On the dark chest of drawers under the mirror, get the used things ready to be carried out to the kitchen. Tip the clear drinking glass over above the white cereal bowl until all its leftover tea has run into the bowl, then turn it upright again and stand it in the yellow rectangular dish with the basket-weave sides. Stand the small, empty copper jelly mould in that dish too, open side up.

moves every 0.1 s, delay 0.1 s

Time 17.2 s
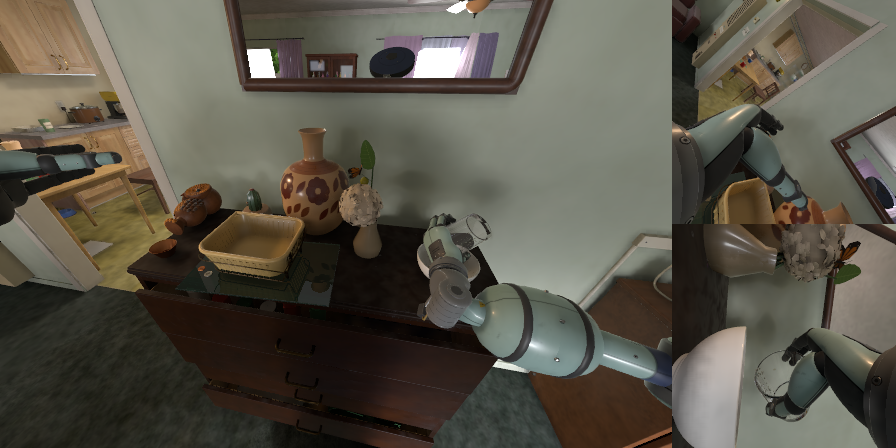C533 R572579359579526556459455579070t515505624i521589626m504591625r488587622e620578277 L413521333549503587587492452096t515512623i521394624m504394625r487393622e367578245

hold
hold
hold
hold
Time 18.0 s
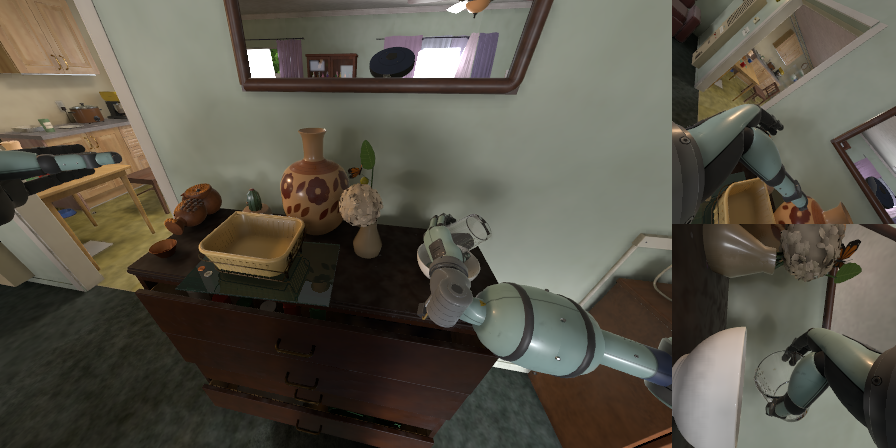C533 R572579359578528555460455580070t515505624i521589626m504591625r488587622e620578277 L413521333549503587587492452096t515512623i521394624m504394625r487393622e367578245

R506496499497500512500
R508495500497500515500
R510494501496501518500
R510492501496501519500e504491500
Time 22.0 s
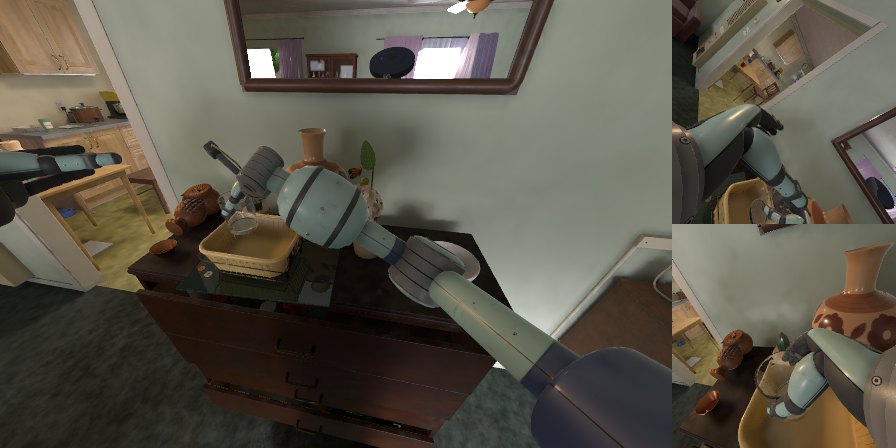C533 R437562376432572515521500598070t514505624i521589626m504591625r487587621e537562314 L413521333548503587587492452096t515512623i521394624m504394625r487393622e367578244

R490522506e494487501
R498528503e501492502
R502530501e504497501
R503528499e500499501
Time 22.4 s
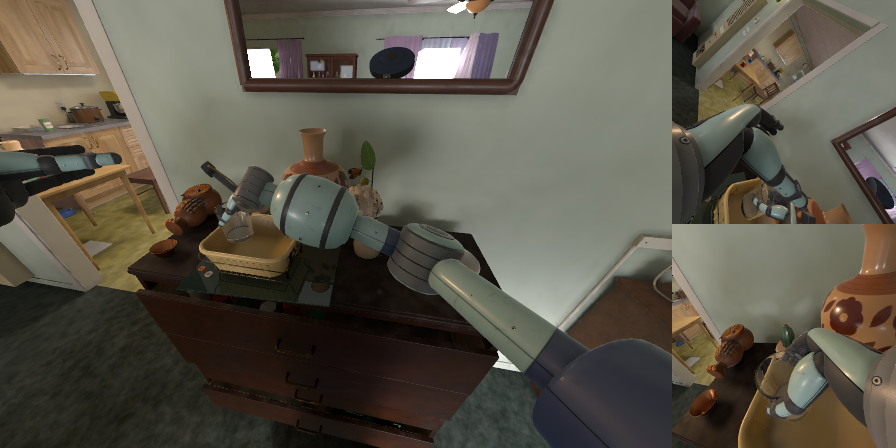C533 R433573379432572515521500598070t514505624i521589626m504591625r487587621e536556315 L413521333548503587587492452096t515512623i521394624m504394625r487393622e367578244

R502523498e499499500
R501518497t504540493e497500499
R501512497e495499499
R501505497
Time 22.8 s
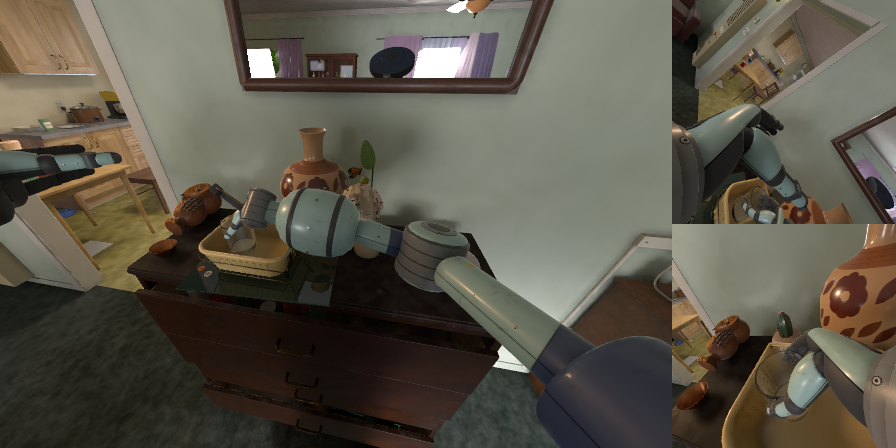C533 R433582379432571515521500598070t515505624i521589625m504591625r487587621e538555315 L413521333549503587587492452096t515512623i521394624m504394625r487393622e367578244

hold
hold
hold
R501499498
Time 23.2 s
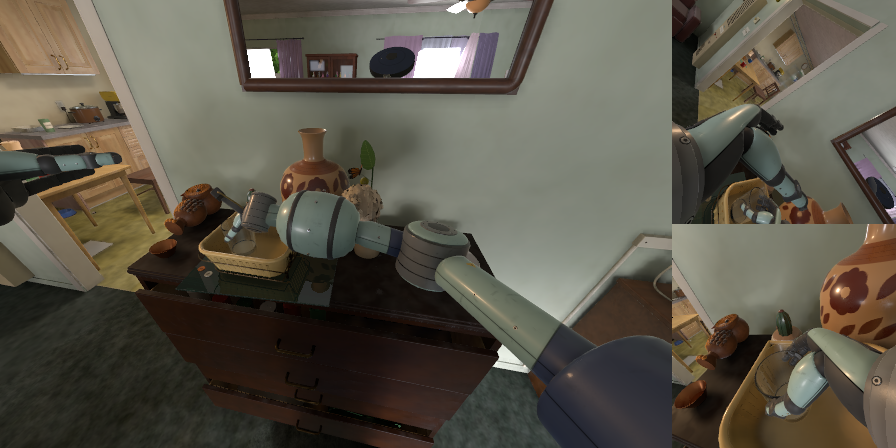C533 R433584379432572515521500598070t516505624i521589625m504591625r487587621e538555315 L413521333549503587587492452096t515512623i521394624m504394625r487393622e367578244

R501502498e493499499
R501504497e494498499
R501504498500501500500e495497498
R501504498e493499498
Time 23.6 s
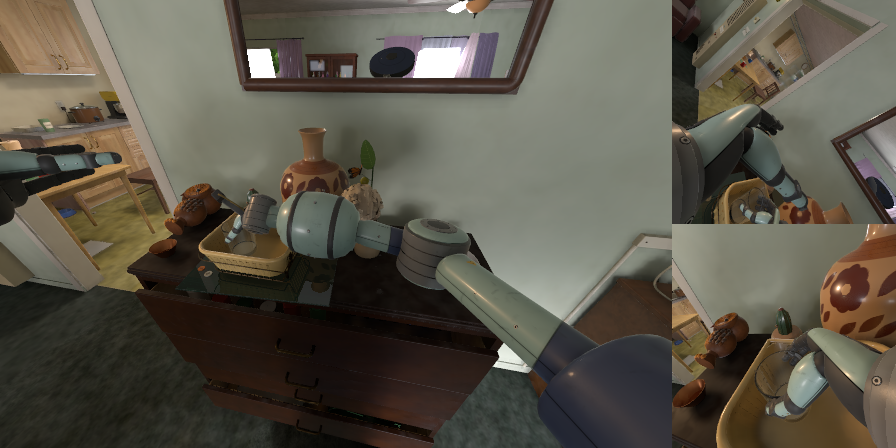C533 R433585379432572515521500598070t516505624i521589625m504591625r487587621e538554316 L413521333549503587587492452096t515512623i521394624m504394625r487393622e367578244

R501504497500500500500t501540493r501494500e494502498
R501498497500500500500 L500500498
L500500498
hold
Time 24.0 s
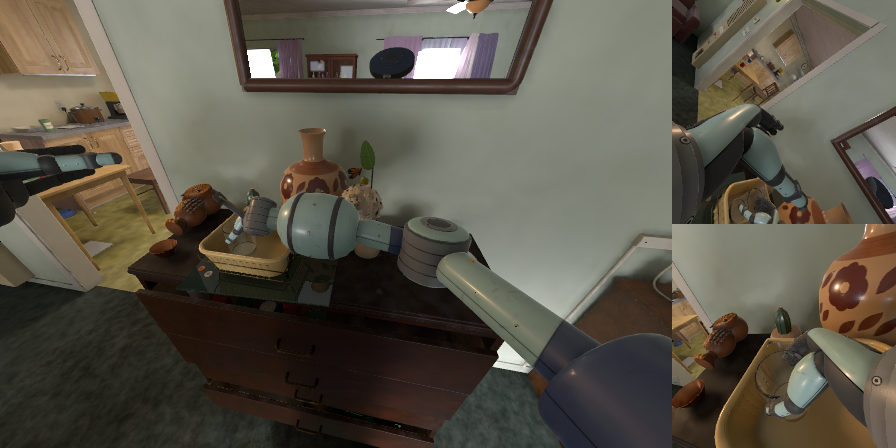C533 R433585379432571516522500598070t516505624i521589626m504591625r487587621e538553316 L413521333549503587587492452096t515512623i521394624m504394625r487393622e367578245

hold
hold
hold
Rt501538494i500480499m501488499
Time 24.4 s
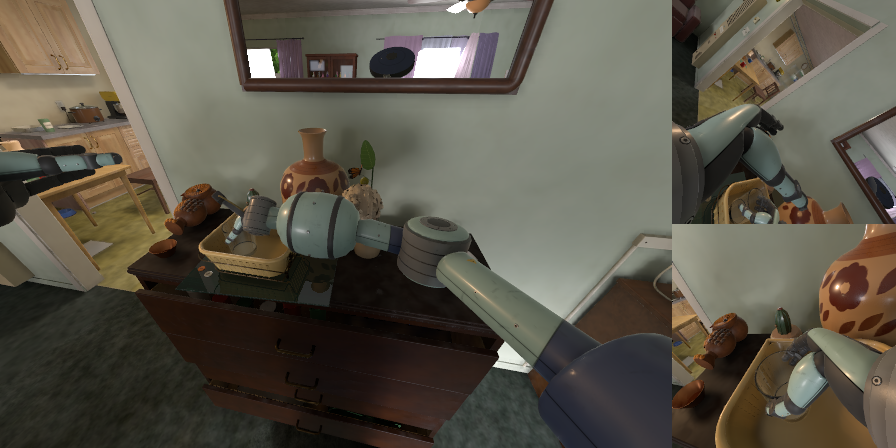C533 R433585379432571515522500598070t515505624i521589626m504591625r487587621e538553316 L413521333549503587587492452096t515512623i521394624m504394625r487393622e367578244

Rt500519499i500490500m500494500r500497500
Rt501500500i500500501m499500500r500501500
R501499497t500499500i500501500m500501500
Rm500501500r500501500
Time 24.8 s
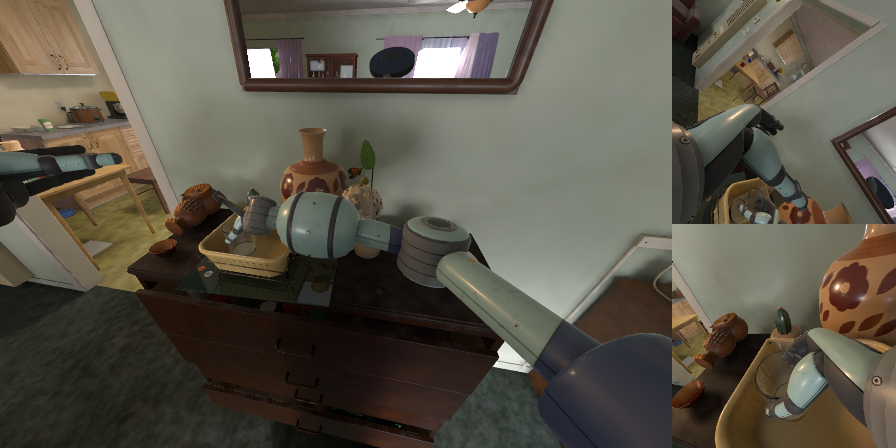C533 R433585379432571515522500598073t515503624i521591626m504591626r487587621e538553316 L413521333549503587587492452096t515512623i521394624m504394625r487393622e367578244

Rt500501500i500501500m500501500r500501500
Rt501500500m500502500r500502500
Rt500496500i500505500m500505500r500506500
Rt500490500i500509500m500508500r500510500
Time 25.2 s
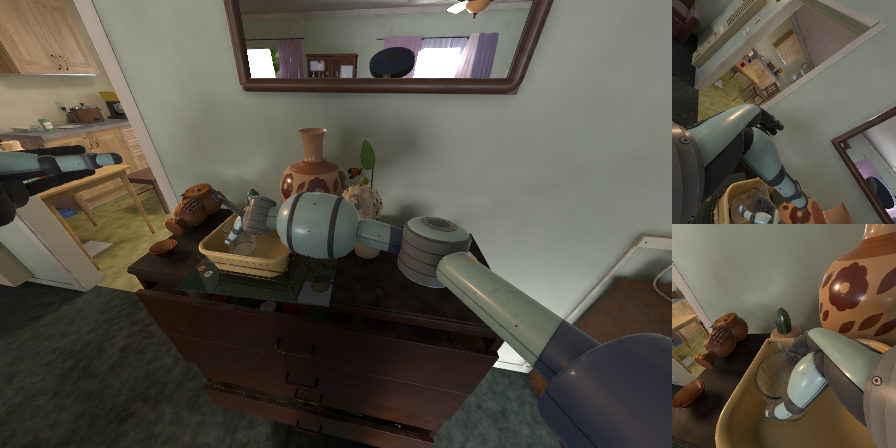C533 R433585379432571515522500598076t515502624i521593626m504594626r487589621e538553316 L413521333549503587587492452096t515512623i521394624m504394625r487393622e367578244

Rt500493500m500505500
Rt500498500i500502500
R502497498i500498500m500499500
R504492497m500498500
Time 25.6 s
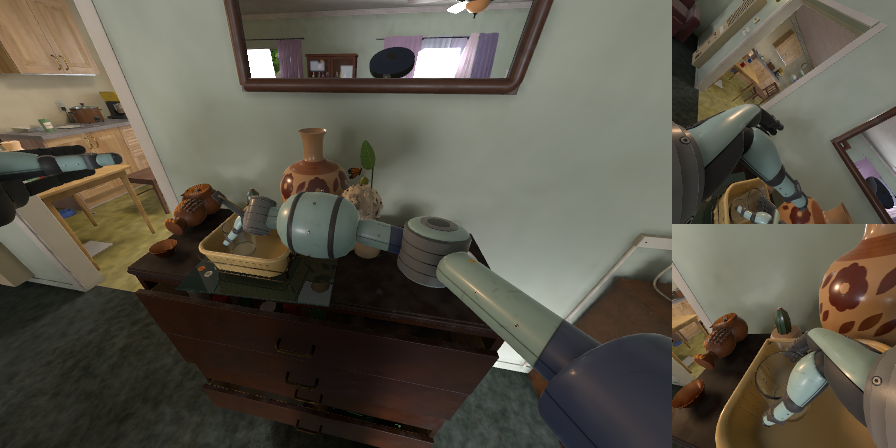C533 R433585379432571515522500598090t515495624i521600626m504600626r487598621e538553316 L413521333549503587587492452096t515512623i521394624m504394625r487393622e367578244

R508484496
R511477495i500499500
R516473493
R521472490
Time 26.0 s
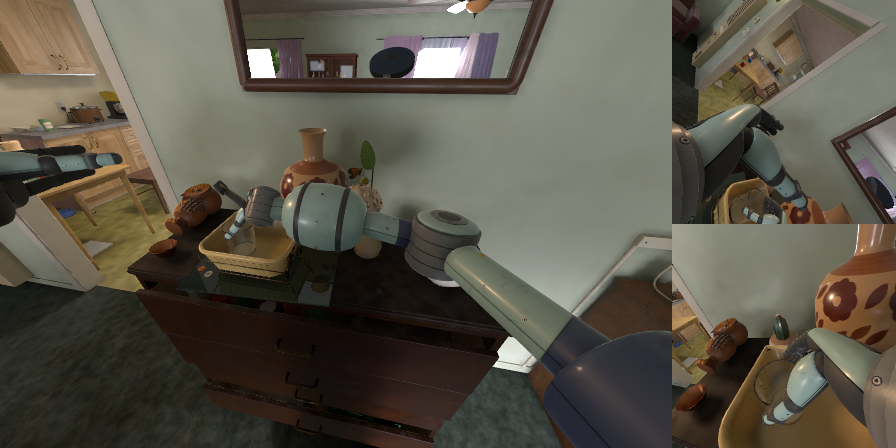C533 R436578378432571516522500598088t515496624i521598626m504598626r487598621e542551317 L413521333549503587587492452096t515512623i521394624m504394625r487393622e367578244

R528475486500499500500e526491504
R533479482e533492503
R537484478499498500500e538496501
R540486475e541499499
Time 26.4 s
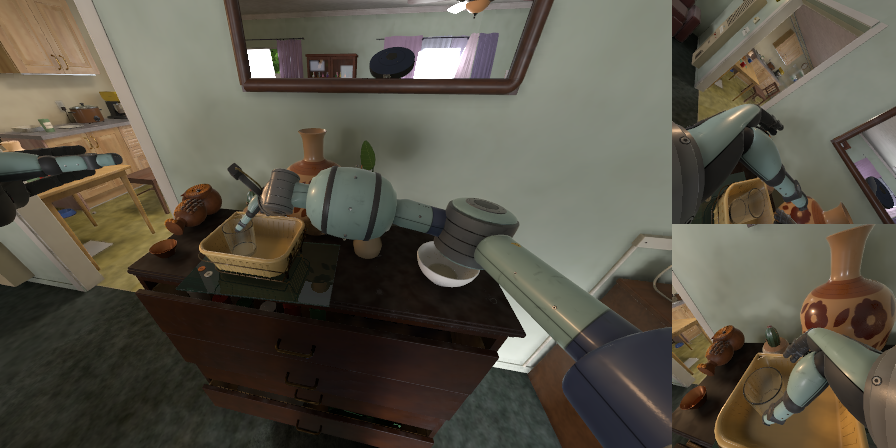C533 R448569372431571515521499598087t515496624i521598626m504598626r487598621e554546318 L413521333549503587587492452096t515512623i521394624m504394625r487393622e367579244

R543488473500498500500e542500497
R544490472e544501494
R543489472e543499492
R543489472499498500500e541496490
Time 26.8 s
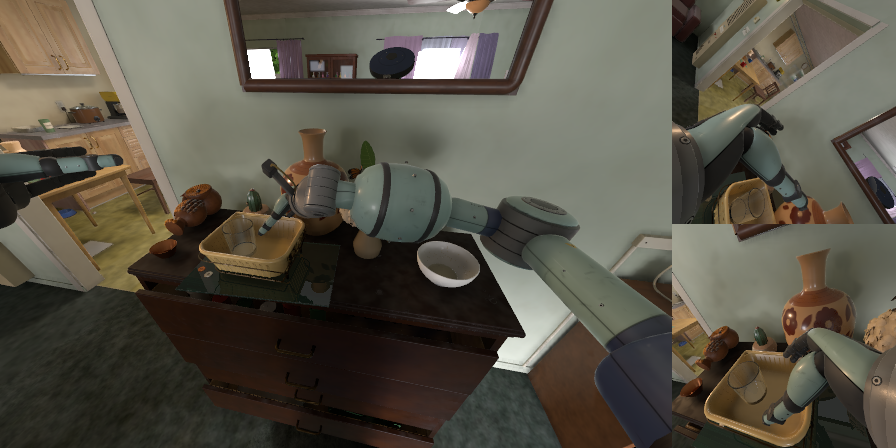C533 R466565362431571514519499598087t515496624i521598626m504598626r487598621e573546316 L413522333549503587587492452096t515512623i521394624m504394625r487393622e367579244

R543492472499498499500
R544489473
R543488472
R543489472
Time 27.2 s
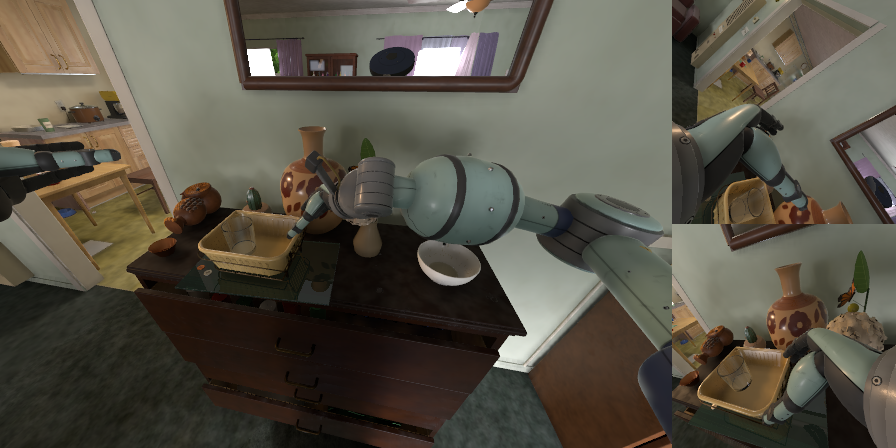C533 R484559351431571513518499598087t515496624i521598626m504598626r487598621e591542311 L413520333549503587587492451096t515512623i521394624m504394625r487393622e367577245

R541489473e537496477
R537491476e535494477
R529492481e527497481
R521495486
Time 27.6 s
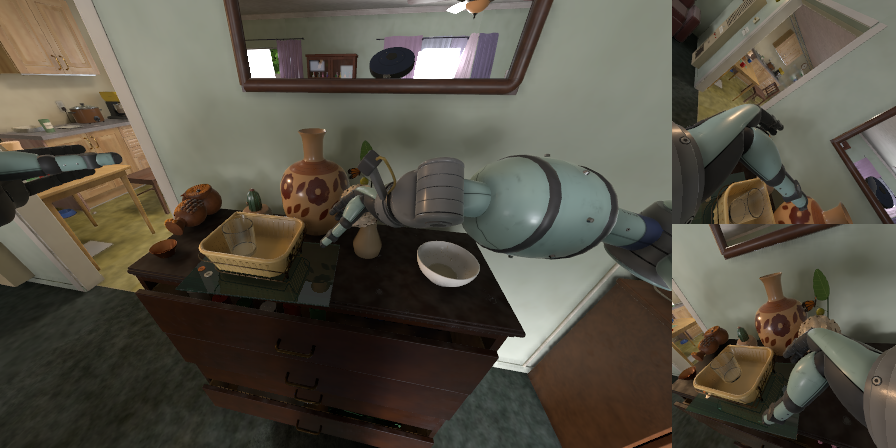C533 R500557341431571513518499598087t515496624i521598626m504598626r487598621e607540301 L413521333549503587587492452096t515512623i521394624m504394625r487393622e367579245

R512496491
R505498495
R501499498
hold
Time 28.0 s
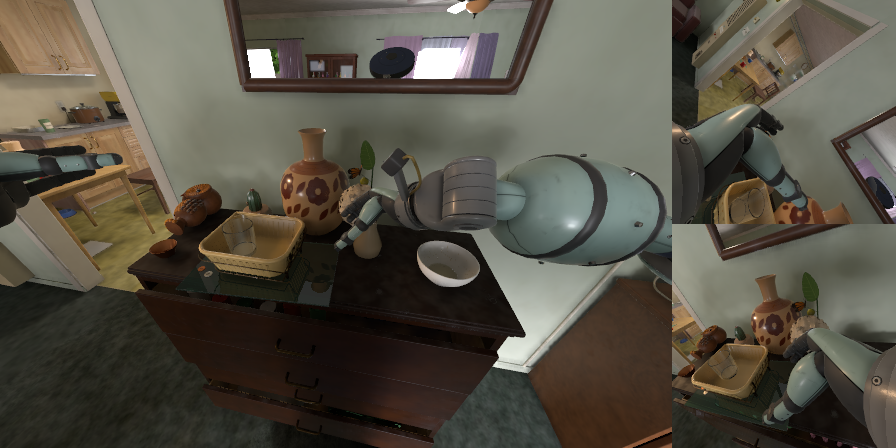C533 R505556338431572513518500598087t515496624i521598626m504598626r487598621e613540296 L413521333549503587587492452096t515512623i521394624m504394625r487393622e367579244

hold
hold
hold
Lr500503501
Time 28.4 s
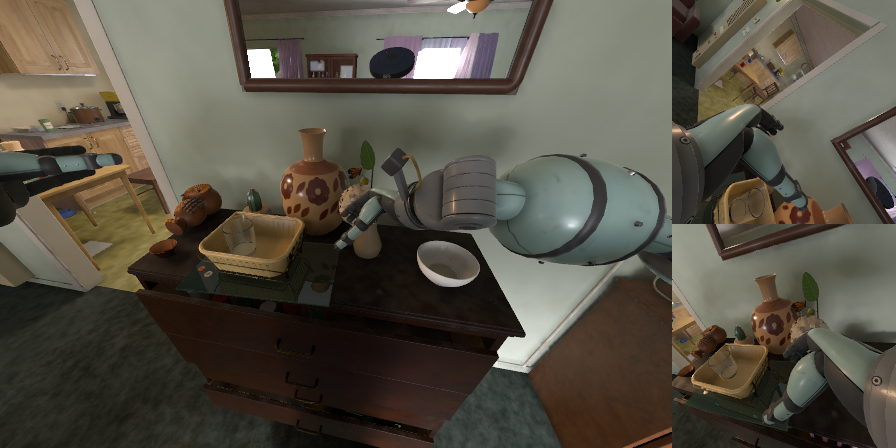C533 R504556338431572512518500598087t515496624i521598626m504598626r487598621e613540296 L413521333549503587587492452096t515512623i521394624m504394625r487393622e367579244

Li501500500m501500500r500525500
Li502500500m502500500r501555484
Li502500500r502558458
Lr502536447
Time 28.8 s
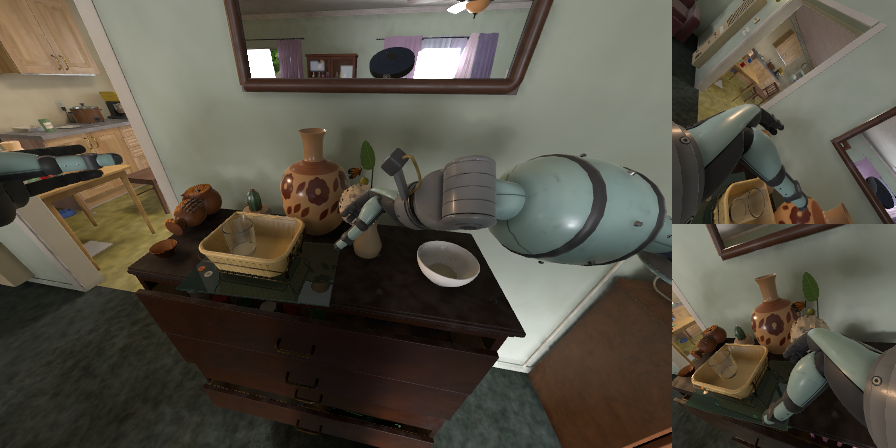C533 R504556338431572512518500598087t515496624i521598626m504598626r487598621e613540296 L413521333549503587587492452096t515512623i523395624m505394625r488438613e367578244

Lr501510466
Lr501501485
Lr501500495
L499500498500500501500t500498501i500505501m500502500
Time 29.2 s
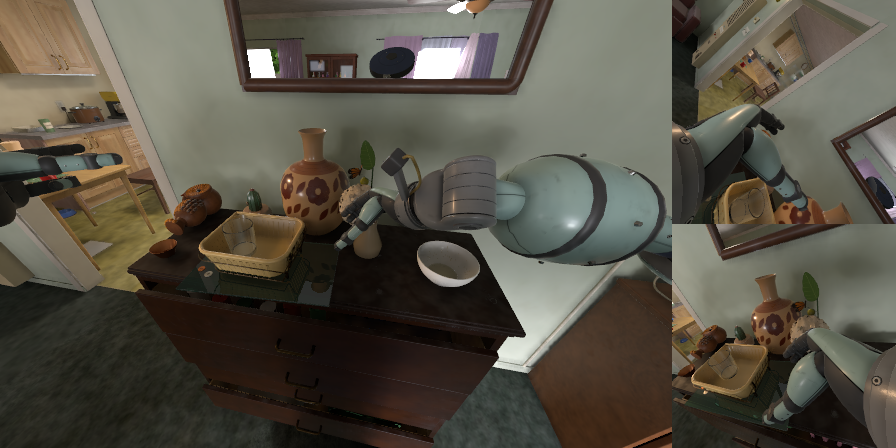C533 R504556338431572512518500598087t515496624i521598626m504598626r487598621e613540296 L413521333549503587587492452096t515512623i523394624m506394625r490460568e367578244

L498502499499500502500t500495501i500509501m500506500r500500499
L496506501499500504500t500492501i500510501m500509500
L492511505498499507500t500490501i501510500m500510500
L488516507497499510500t500490500i501510500m500510500
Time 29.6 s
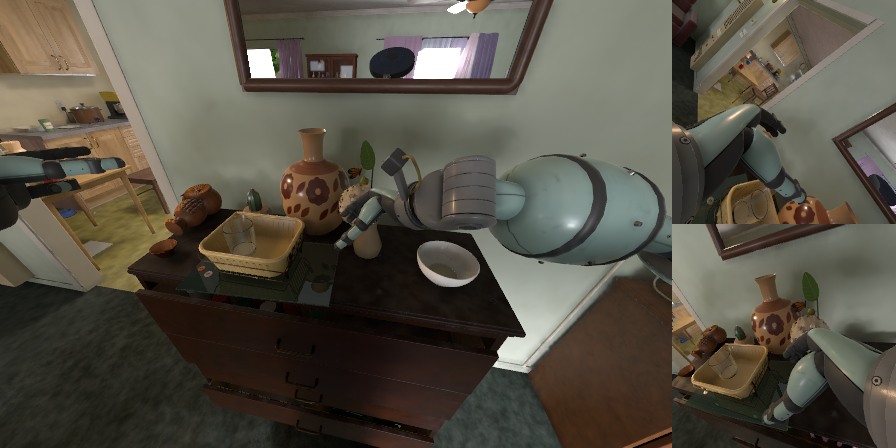C533 R504556338431572512518500598087t515496624i521598626m504598626r487598621e613540296 L412523334549506587587495452087t515505624i523405626m506401625r490460566e367579243

L486521509495499513500t500490500i500510500m500510500
L485524511495499515500t500490500i500510500m500511500e496496489
L485527512495499517500t500489500i500511500m500511500
L484528512494499518500t500489500i500511500m500511500
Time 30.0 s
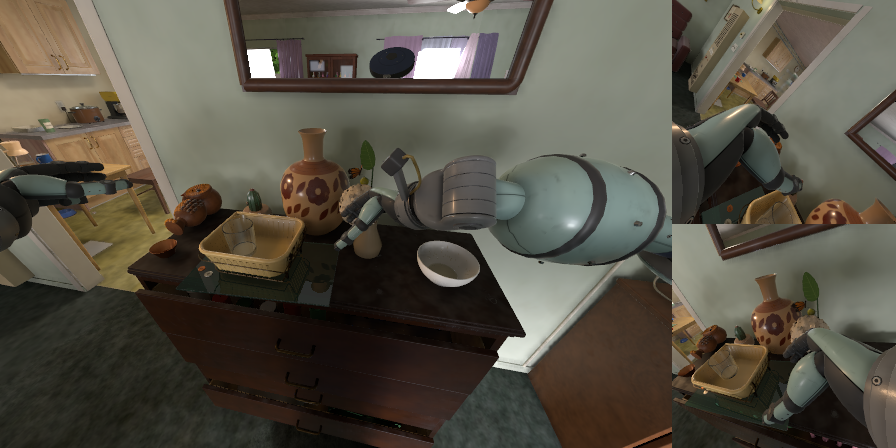C533 R504556338431572512518500598087t515496624i521598626m504598626r487598621e614540296 L407533339545521587587510453061t515492625i524418626m506415625r490460566e365578236

L483528512494498518500t500490500i500511500m500511500
L484528512494498518500t500490500i500511500m501511500
L484529512494499518500t500490500i500506500m501511500e499496502
L484529513494499519500t500490500i500505500m500505500e499496505
